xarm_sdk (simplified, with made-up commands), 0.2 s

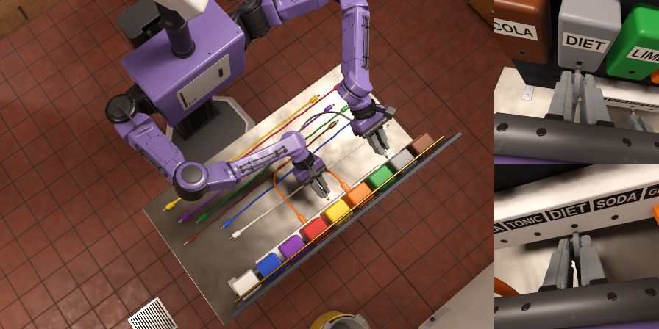R 619 87 110, 82 0 -57, -5 -100 -6, 15. L 630 266 276, 82 -4 -58, -5 -100 0, 15. Base. Camera 595 -213 1345, -16 13 -98, 64 77 -1
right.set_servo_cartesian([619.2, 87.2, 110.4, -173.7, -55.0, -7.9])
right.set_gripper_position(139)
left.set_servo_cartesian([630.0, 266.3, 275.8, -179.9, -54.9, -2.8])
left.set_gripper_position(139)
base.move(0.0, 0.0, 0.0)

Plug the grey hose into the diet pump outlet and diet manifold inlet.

right.set_servo_cartesian([626.9, 86.9, 110.2, -173.8, -55.0, -7.6])
right.set_gripper_position(4)
left.set_servo_cartesian([637.0, 266.1, 275.6, -179.9, -54.8, -2.8])
left.set_gripper_position(4)
